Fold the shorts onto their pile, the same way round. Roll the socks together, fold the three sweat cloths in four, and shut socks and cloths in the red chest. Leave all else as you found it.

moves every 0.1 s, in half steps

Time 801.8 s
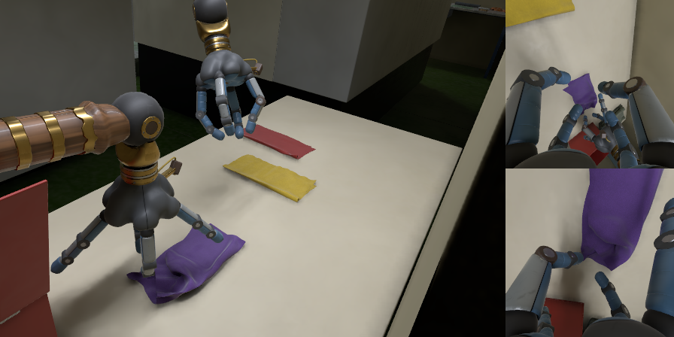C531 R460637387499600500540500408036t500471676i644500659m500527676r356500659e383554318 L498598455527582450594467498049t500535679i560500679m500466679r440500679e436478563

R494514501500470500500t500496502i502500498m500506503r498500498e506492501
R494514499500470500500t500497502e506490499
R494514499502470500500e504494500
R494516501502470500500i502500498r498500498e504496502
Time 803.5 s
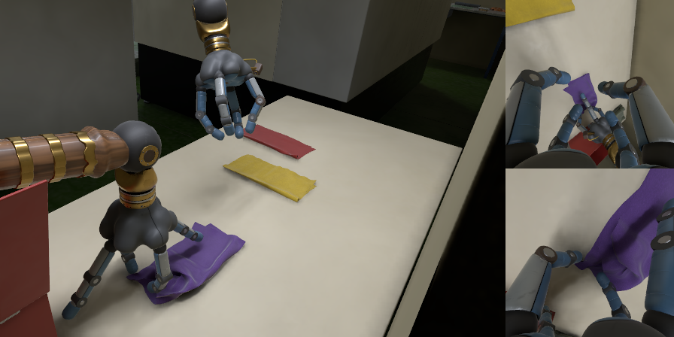C531 R459648387499600500575500434045t500467679i644500660m500532678r357500660e383554319 L498598455527582450594467498049t500535679i560500679m500466679r440500679e436478563

R496504500t500505500m500497501
R494504503m500497501
R492504503t500505500m500496501
R492504503t500505500m500496500
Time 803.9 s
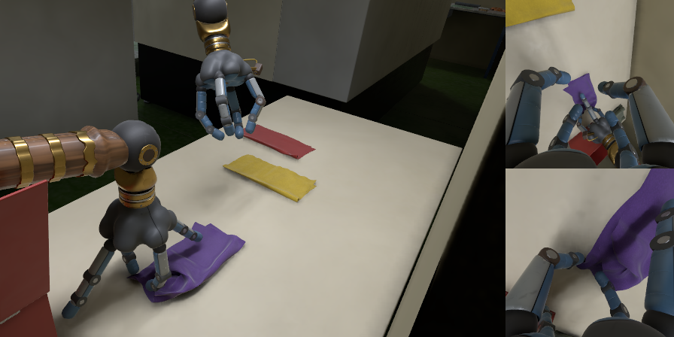C531 R459648387500600500575500434035t500472679i643500661m500527678r357500660e383554319 L498598455527582450594467498049t500535679i560500679m500466679r440500679e436478563

R492504503m500496500
R492504503t500504500m500496500
Rt500504500m500497501
R494502501t500504501m500497501e504496502
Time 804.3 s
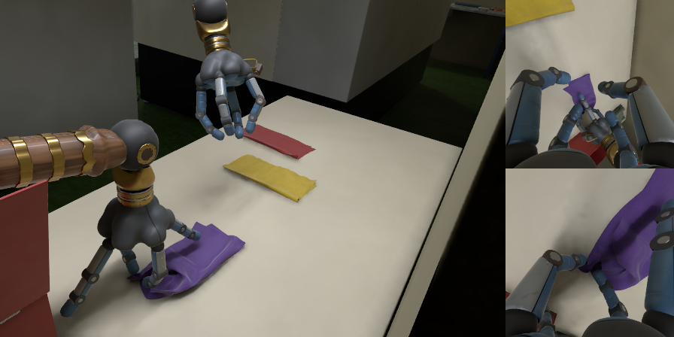C531 R458648388500600500575500434024t500478678i643500661m500522678r356500660e383555319 L498598455527582450594467498049t500535679i560500679m500466679r440500679e436478563

R494502501t500504501m500497501
R494504501t500504501m500497501
R492504503t500505500m500496501
Rt500505500m500496501
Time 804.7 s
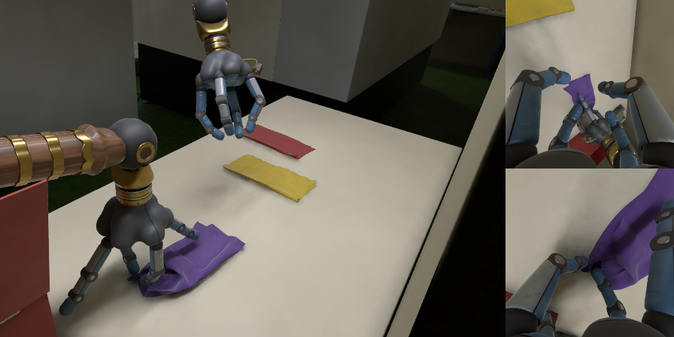C531 R457648389500600500575500434014t500483679i643500661m500517679r356500660e383554319 L498598455527582450594467498049t500535679i560500679m500466679r440500679e436478563

R494504501t500505500m500496500
R494504503t500505500m500496500
R492504503t500505500m500496500
Rt500505500m500496501
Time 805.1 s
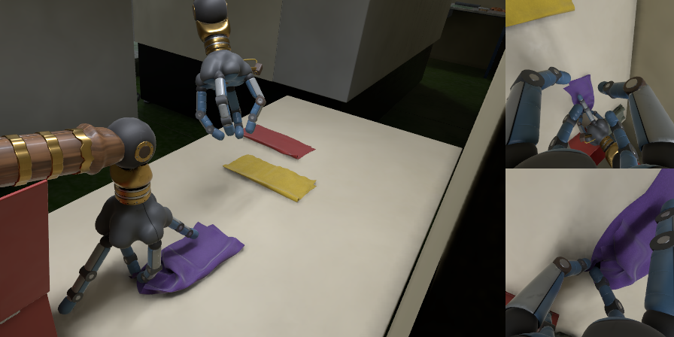C531 R456648389500600500575500434002t500490679i643500661m500512678r356500660e383554319 L498598455527582450594467498049t500535679i560500679m500466679r440500679e436478563

R494504501t500505500m500496501
Rt500505500m500501500
Rt500506497m500493496r498500498
Rt500515491i499500500m500480488r501500501
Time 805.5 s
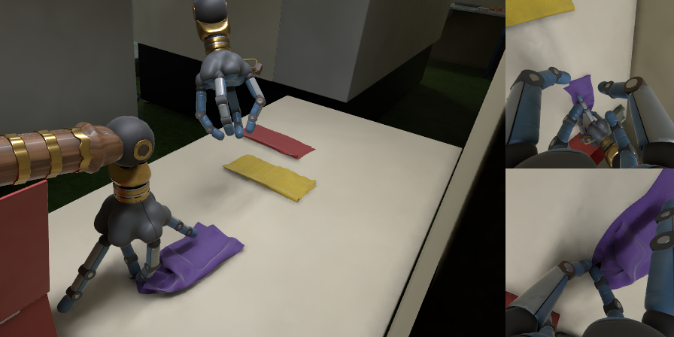C531 R456648390500600500575500434000t500493680i643500661m500513680r356500660e383554319 L498598455527582450594467498049t500535679i560500679m500466679r440500679e436478563

Rt500521485i496500503m500468479r505500504
R498506498t500523484i493500506m500466477r508500507
Ri494500504r509500507
Ri496500503r508500506
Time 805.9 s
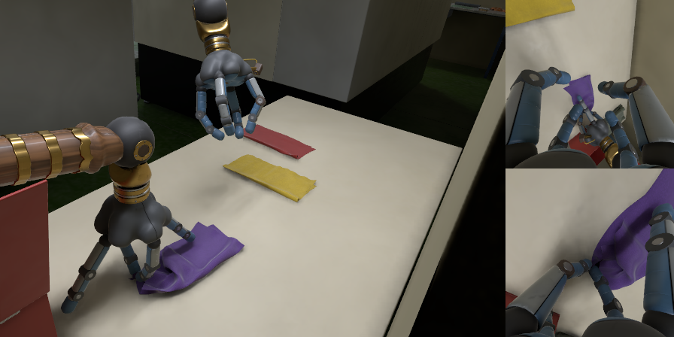C531 R456648390500600500575500434000t500492680i634500668m500511679r364500666e383554319 L498598455527582450594467498049t500535679i560500679m500466679r440500679e436478563

Ri496500503r508500506
Ri494500504
Ri497500502
R498504498r501500500
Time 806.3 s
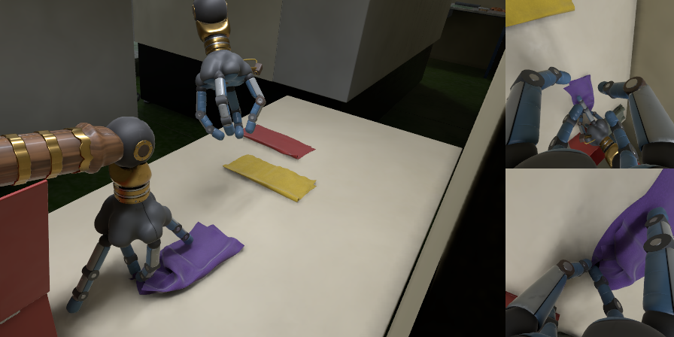C531 R456648390500600500575500434000t500492680i628500672m500511679r371500671e383554319 L498598455527582450594467498049t500535679i560500679m500466679r440500679e436478563

R498498498i499500500
R498488498
R500480500i497500501r504500502
R500478500i495500503r507500504
